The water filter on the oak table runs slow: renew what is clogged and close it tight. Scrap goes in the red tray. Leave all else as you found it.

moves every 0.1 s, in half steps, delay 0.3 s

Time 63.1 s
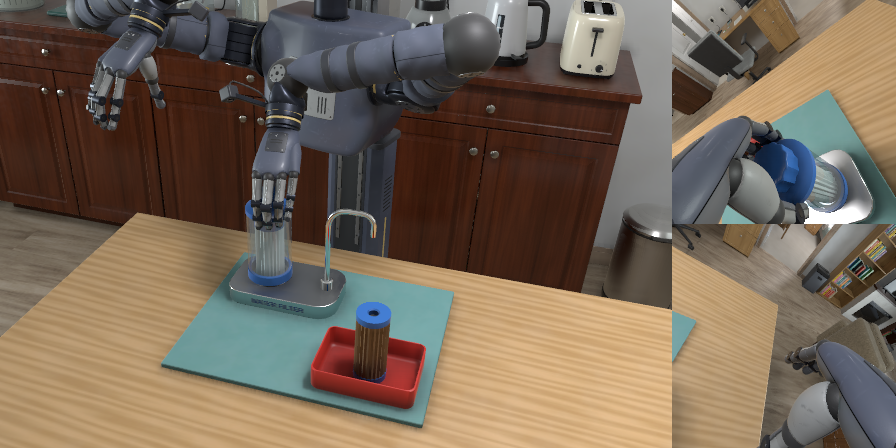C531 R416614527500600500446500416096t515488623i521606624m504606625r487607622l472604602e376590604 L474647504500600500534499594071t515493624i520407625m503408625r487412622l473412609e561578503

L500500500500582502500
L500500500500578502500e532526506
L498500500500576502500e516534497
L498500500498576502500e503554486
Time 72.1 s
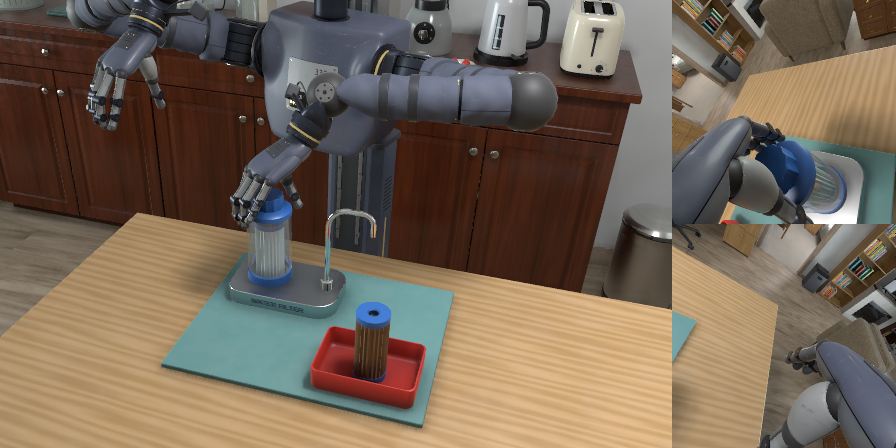C531 R416614527500600500446500416096t515488623i521606624m504606625r487607622l472604602e376590604 L475648504500600501574500567094t515508624i521399626m504399625r487399622l472399604e572592501

L498500500500390498500e380462498
L498500500500390498500e385468507
L498500500500390498500e394446527
L500500500502392498500e405434544
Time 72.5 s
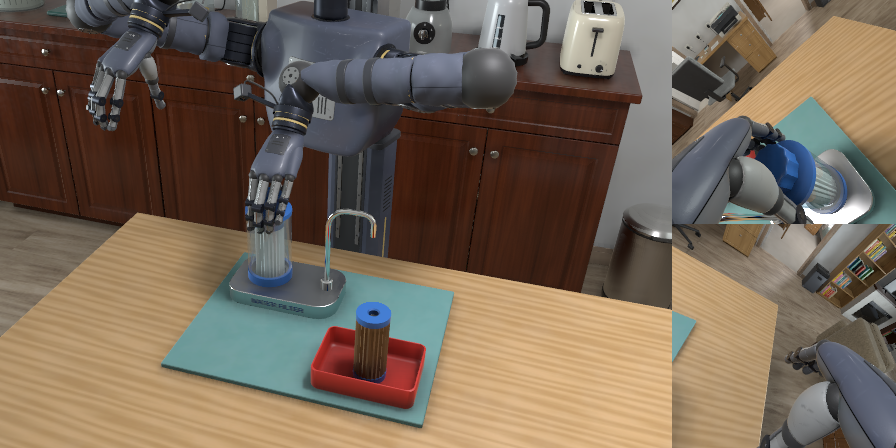C531 R416614527500600500446500416096t515488623i521606624m504606625r487607622l472604602e376590604 L474648504499600500504500600094t515507624i521399626m504399625r487399622l472399604e549583499

L500498500500422498500e435450538
L500498502500466498500
hold
hold
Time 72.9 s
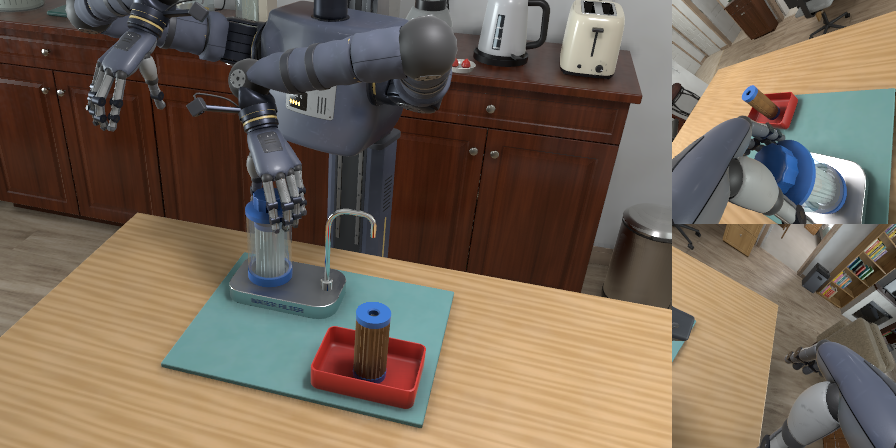C531 R416614527500600500446500416096t515488623i521606624m504606625r487607622l472604602e376590604 L474648503499600499436500577093t515507624i521399626m504399625r487399622l472399604e530572506

hold
hold
L498500502500502500500t500496500i500506500m500506500r500505500l500504502
L500502500500512500500t500490500i500512500m500512500r500511500l501510504
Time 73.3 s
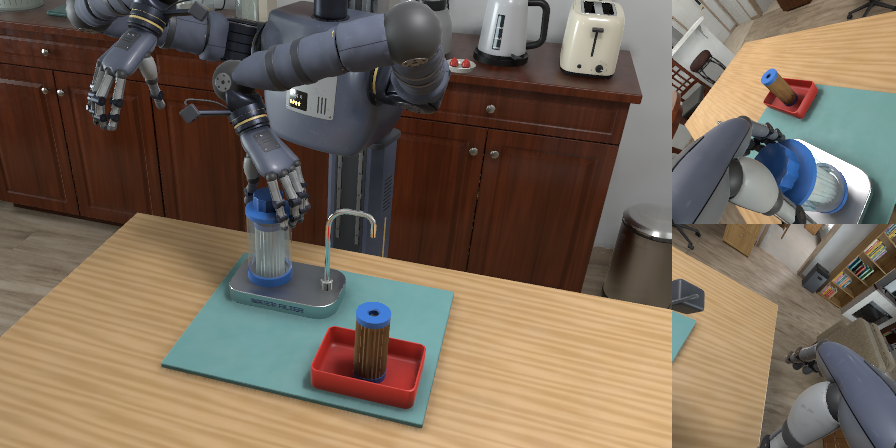C531 R416614527500600500446500416096t515488623i521606624m504606625r487607622l472604602e376590604 L474648503500600500433500575093t515507624i521399626m504399625r487399622l472399604e529572506

L502502500500548500500t500491500m500512500r500511500l501510504
L502500500500588500500t500491499i500496499r500510499l500508503e565498492
L500498504502608500500t499500500i500501500m501500500r500504500
L500498504500610500500t500485501i500509501m501504500r500501500l500501500e603516489
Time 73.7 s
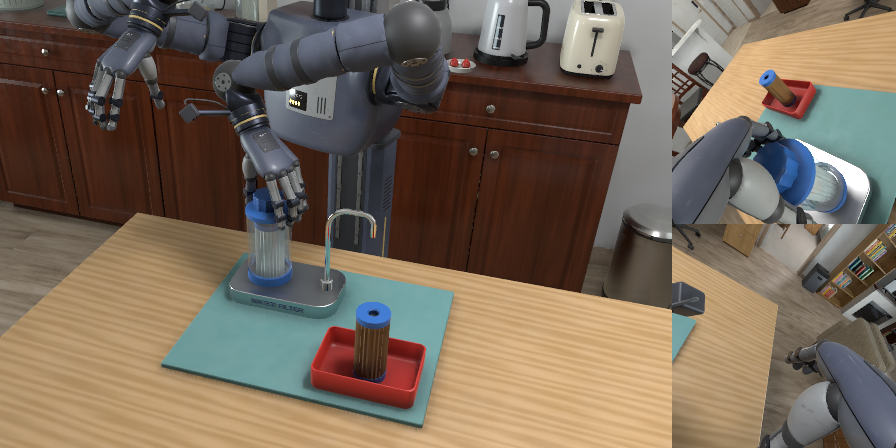C531 R416614527500600500446500416096t515488623i521606624m504606625r487607622l472604602e376590604 L474648503500600500446500584076t515498625i521407625m503408625r487409622l473408608e532572505

L502500502500610502500t501470498i499519501m501509500
L502500502500610502500t503458493i499523499m501514498e619540496
L502500502500604500500
L502500500500598500500i499524498m501515498r500502500l500501500
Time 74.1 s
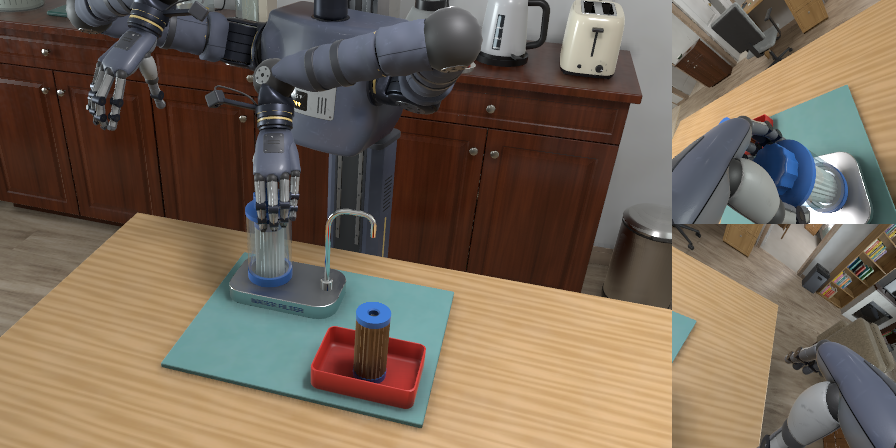C531 R416614527500600500446500416096t515488623i521606624m504606625r487607622l472604602e376590604 L474648504500600500514500599073t515495625i521408626m503407625r487412622l472412609e554575503

L500500500500590500500i499524499
L500498500500582502500r501506500e551532509
L500498500500578502500
L498498500500576500500
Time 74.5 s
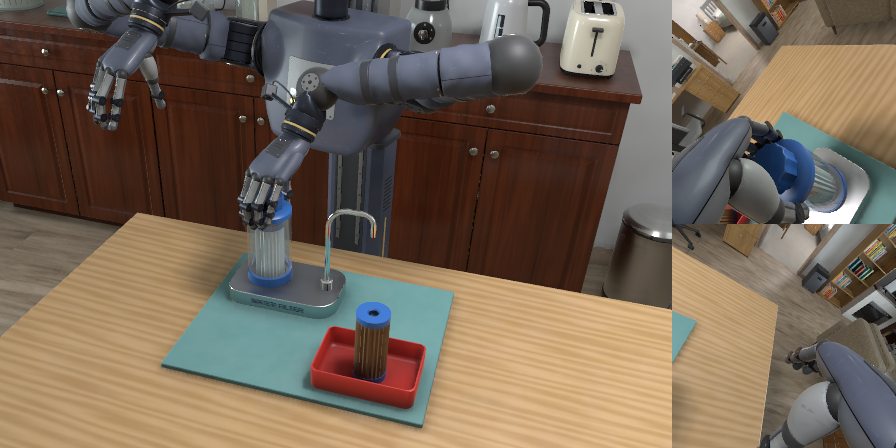C531 R416614527500600500446500416096t515488623i521606624m504606625r487607622l472604602e376590605 L475648504501600500579500561071t516493625i521408625m503408625r487412622l473412609e574586504

L498498500500576500500e503554484
L498498500500578500500e492574475
L498500500500586500500t501459492m502514499r500505499e476574472
L498500500500596500500
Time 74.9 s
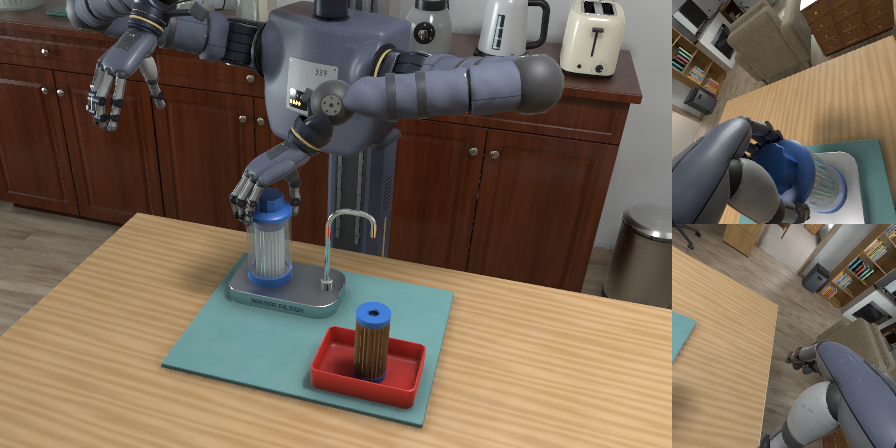C531 R416614527500600500446500416096t515488623i521606624m504606625r487607622l472604602e376590604 L475648504501600500600499508071t516494625i521409625m503408625r488414622l473412609e578593503

L498500500500604500500r500502500
L498500500500606500500
L498498502502578500500
L498498504500536498500t500459492r500504500
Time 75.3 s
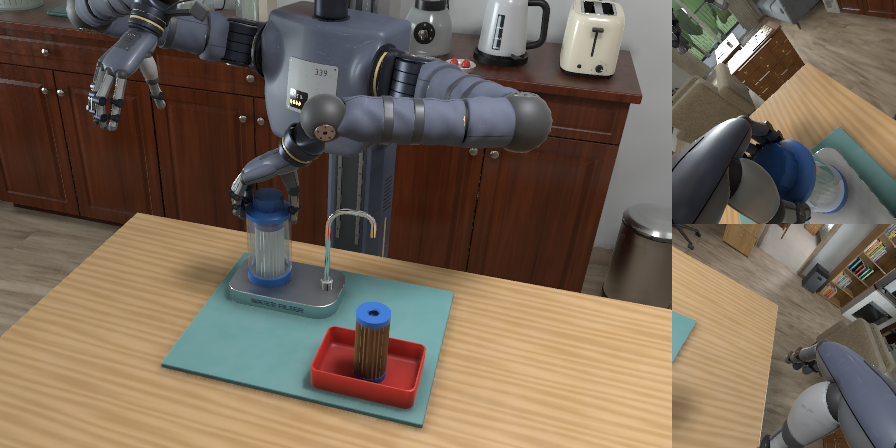C531 R416614527500600500446500416096t515488623i521606624m504606625r487607622l472604602e376590604 L475648503500600500577500437071t517494625i522409625m503409625r487415621l473412609e569605497

hold
hold
Lt499463494i499521500m501513499r501502500
L498498504500498498500t499483499i499509500m501506499r500501500
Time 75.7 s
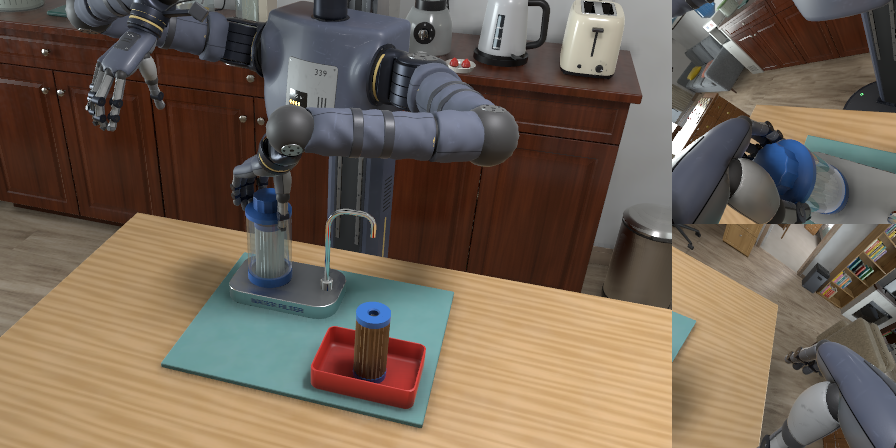C531 R416614527500600500446500416096t515488623i521606624m504606625r487607622l472604602e376590604 L475648503499600500551500414071t517494625i522409625m503409625r487415622l473412609e561607495

Lt500501500i500499500m500499500r500499500
L500498504500488498500t500501500i500498500m500498500r500498500l500499500
L500498504500450498500t500502500i500497500m500497500r500497500l500497500
L500500504500414500500t501502500i500496500m500496500r500496500e567486520
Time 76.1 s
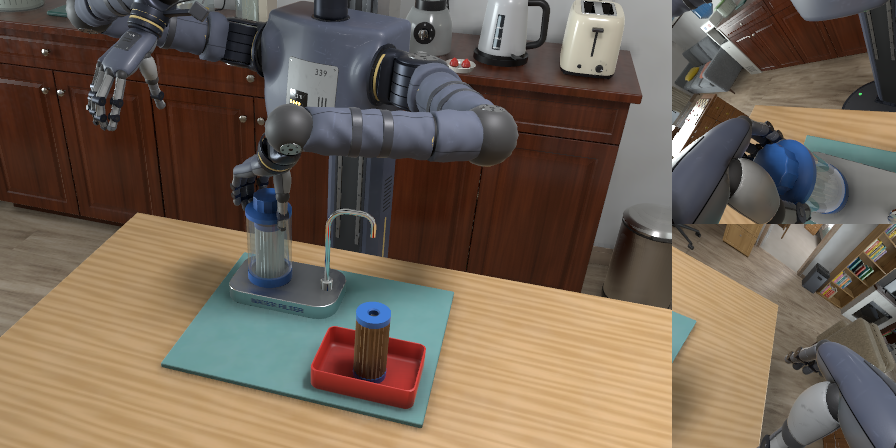C531 R416614527500600500446500416096t515488623i521606624m504606625r487607622l472604602e376590604 L475648503500600500552500414072t517496625i522409626m504409625r487415622l473412609e561607495

L504500504500402500500t501509500i500491500m500491500r500488500l500490496
L504498504500404500500t500511499i499494500m500493500r500488500l500491496e558472526
L500500504500410500500t499507499i499497500r500490500l500492496
L498500502500416500500t499501500
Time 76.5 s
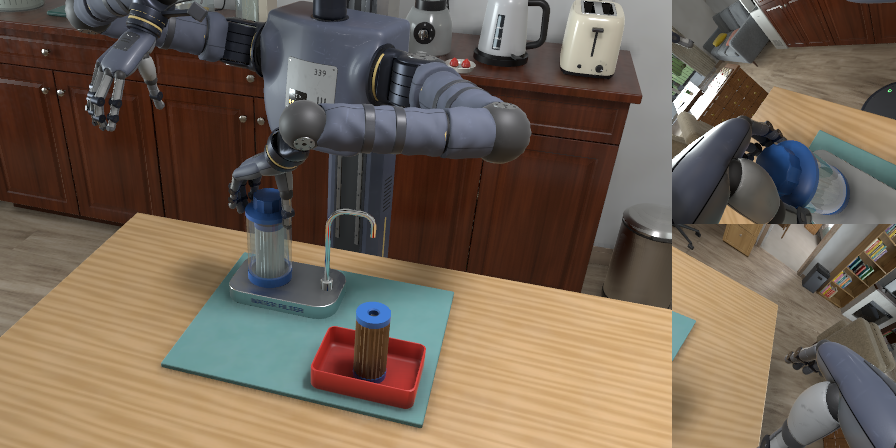C531 R416614527500600500446500416096t515488623i521606624m504606625r487607622l472604602e376590604 L475648503500600500583500444082t516501624i522404626m504404625r487410622l472409608e572605498

L498500502500418500500e509470511
L498500502500418500500
L498498502500418500500t499499500e476464498
L498498502500416500500
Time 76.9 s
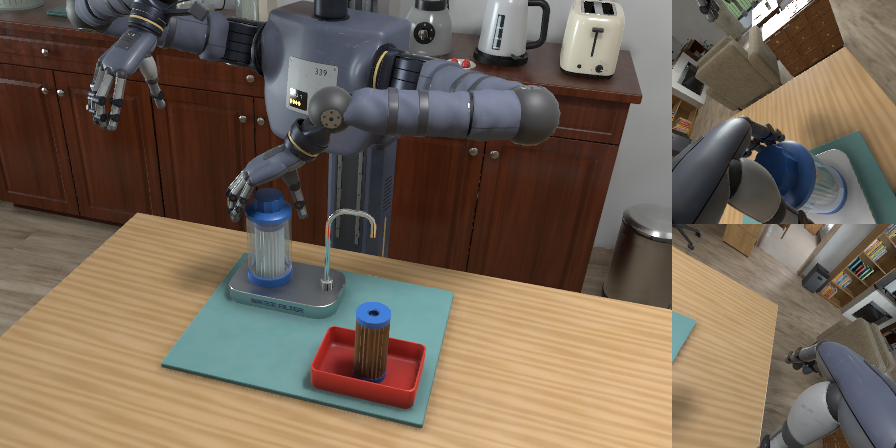C531 R416614527500600500446500416096t515488623i521606624m504606625r487607622l472604602e376590604 L475648504500600500600500508096t516509624i521398626m504399625r487398622l473402605e579598502

L498500500500410500500
L496500500500402500500e413454486
L496500500500396498500
L498500500498392498500
